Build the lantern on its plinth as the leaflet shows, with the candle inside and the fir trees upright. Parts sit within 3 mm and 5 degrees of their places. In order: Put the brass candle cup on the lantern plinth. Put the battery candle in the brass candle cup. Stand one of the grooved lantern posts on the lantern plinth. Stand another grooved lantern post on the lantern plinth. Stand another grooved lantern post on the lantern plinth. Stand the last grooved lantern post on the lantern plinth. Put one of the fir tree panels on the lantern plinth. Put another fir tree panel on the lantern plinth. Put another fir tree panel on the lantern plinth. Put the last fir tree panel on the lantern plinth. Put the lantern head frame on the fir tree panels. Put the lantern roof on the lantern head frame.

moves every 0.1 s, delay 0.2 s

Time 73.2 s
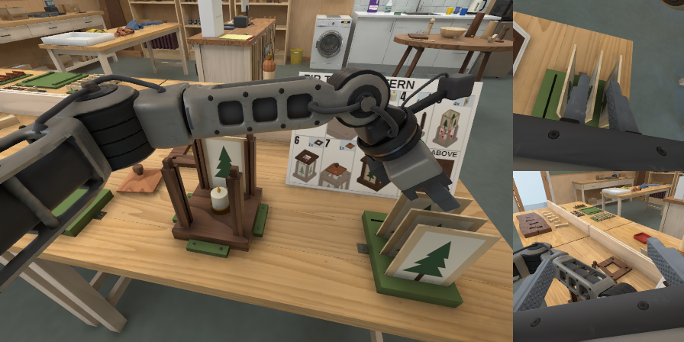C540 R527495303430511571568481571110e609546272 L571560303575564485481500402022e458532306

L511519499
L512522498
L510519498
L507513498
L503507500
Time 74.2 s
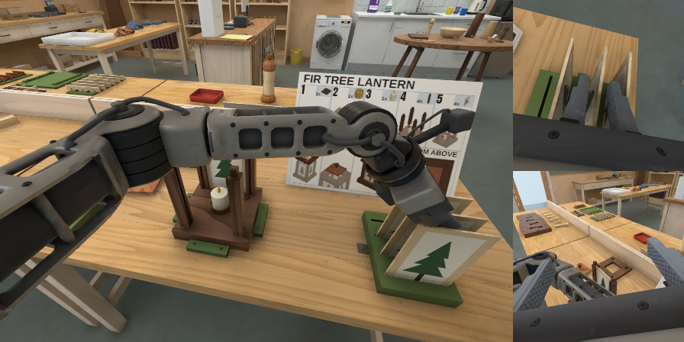C540 R527495303430511571568481571110e609546272 L576570302575564485481500402022e463537305

L500500500500500500500
hold
hold
hold
hold
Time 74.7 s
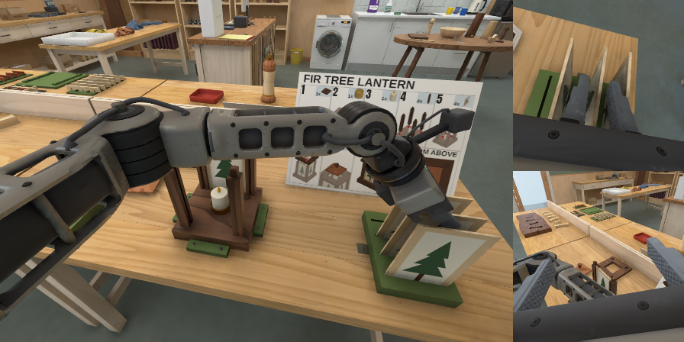C540 R527495303430511571568481571110e609546272 L576570303575564485481500402003e463537305

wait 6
L500500499
hold
hold
L500486499
L497474500
L487473502
L474481504
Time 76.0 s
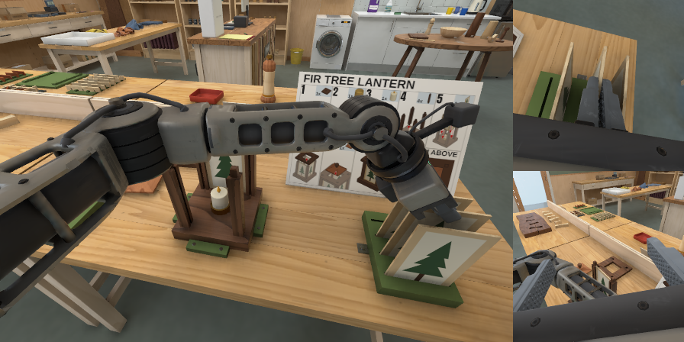C540 R527495303430511571568481571110e609546272 L576565302575564485481500402003e463534305

L461486507
L452487508
L449488507e452496501
L448488505e452495497
L448487504e452498494
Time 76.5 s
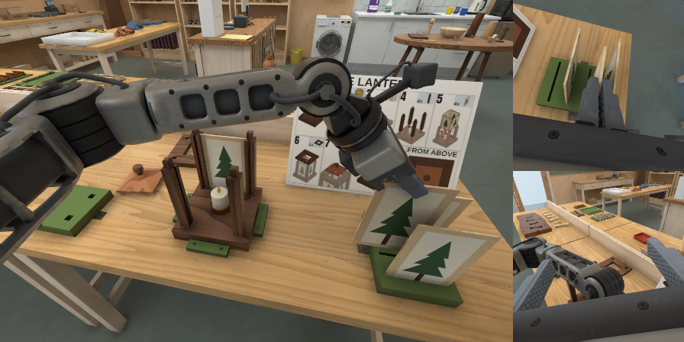C540 R527496303430511571568481571110e609546272 L555557306575564485481500402003e442531307

L448485503e453498490
L450481500
L452477497
L455471494500501500500
L458467493
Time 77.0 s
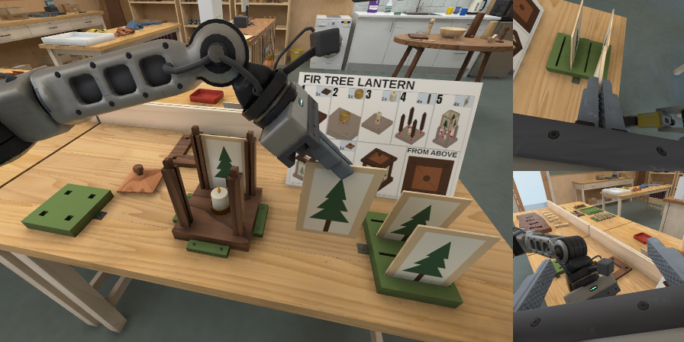C540 R527496303430511571568481571110e609546272 L527547306575564486481500402003e417529302

L461464494
L462463497
L461464504
L460466511
L459469516
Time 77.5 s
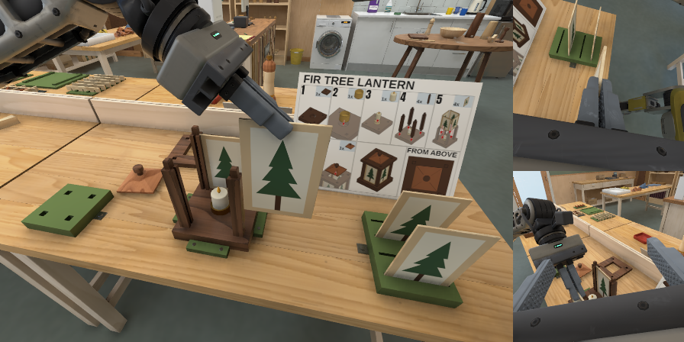C540 R527496303430511571568481571110e609546272 L503526305575564485481500402003e402524293

L461472519e488492489
L467478518
L476485515
L487492508
hold
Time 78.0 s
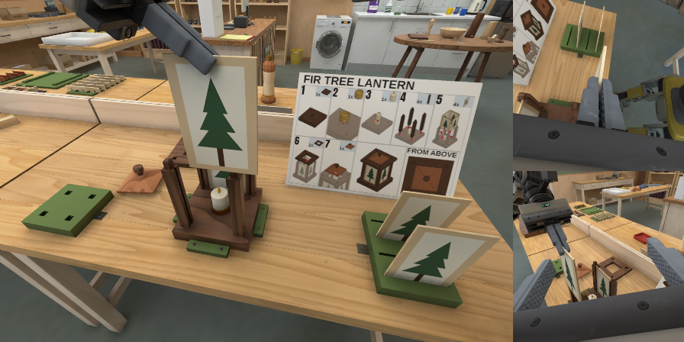C540 R527496303430511571568481571110e609546272 L487515313575564485480500402003e397521288

hold
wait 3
L501501501
hold
hold
hold
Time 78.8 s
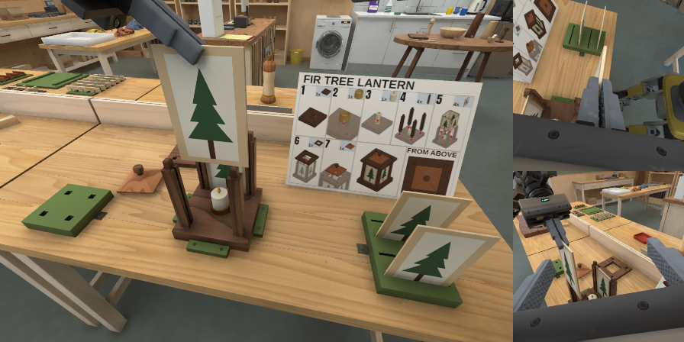C540 R527496303430511571568481571110e609546272 L486515314575564485480500402003e397521288

L492500507
L485501514
L482505516
L483508514
L489509509
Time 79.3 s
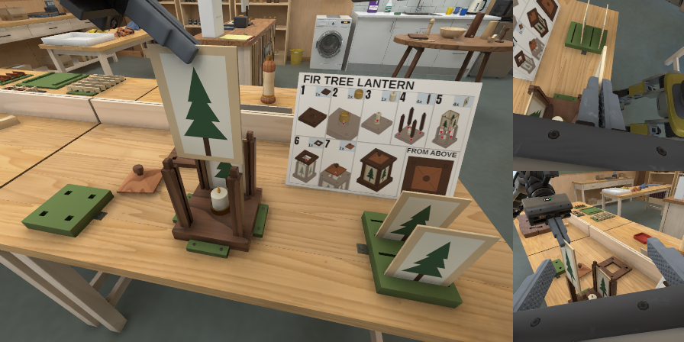C540 R527496303430511571568481571110e609546272 L481516319575564485480500402003e396522288

L496510504
L500512501
L500513499
L500515499
L500515500
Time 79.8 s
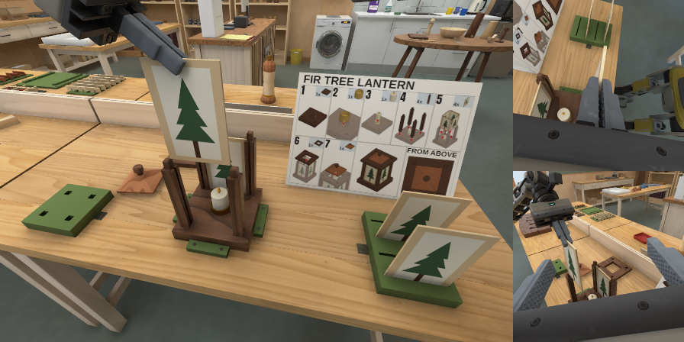C540 R527496303430511571568481571110e609546272 L478522321575564485480500402003e394526286

L500510500
hold
L500500500
hold
hold
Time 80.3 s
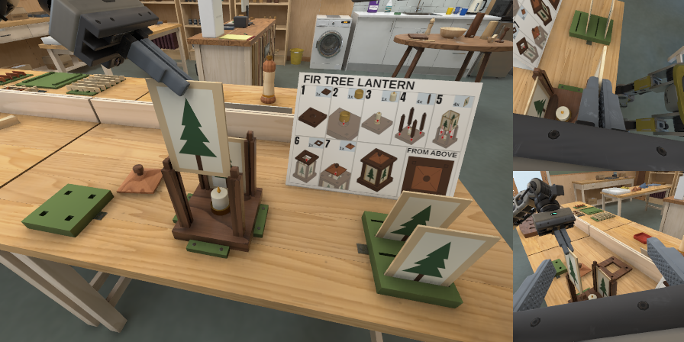C540 R527496303430511571568481571110e609546272 L478526321575564485480500402003e393528285

hold
L500516500
L500533500
L500544500e490514490
L500547500
L500549500
L500548500
